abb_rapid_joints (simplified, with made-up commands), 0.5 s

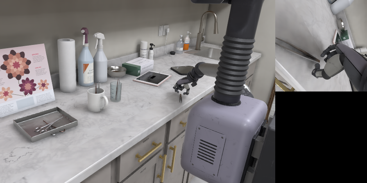R joints 101 75 54 40 -42 -45 -60, 469 -637 13, 2 -17 -99, 100 8 0, 15, tips 14 20 91, 14 59 92, 6 37 62, -9 34 55. Torso joints 788. Camera -106 578 558, 54 -75 -38, -79 -61 6
MoveAbsJ [101.4,75.5,53.6,40.1,-42.0,-45.1,-60.2], v10, fine, tool0;
g_MoveTo 14.7;
Set_thumb [14.1,20.5,90.9];
Set_index [14.3,58.5,91.6];
Set_middle [5.6,37.0,62.0];
Set_ring [-8.5,33.6,55.3];
Set_torso [788.1];

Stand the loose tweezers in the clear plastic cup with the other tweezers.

MoveAbsJ [96.2,74.1,54.5,38.0,-36.6,-43.4,-63.5], v50, fine, tool0;
g_MoveTo 14.9;
Set_thumb [14.0,20.2,91.0];
Set_middle [5.6,37.0,61.7];
Set_ring [-8.5,33.6,55.4];
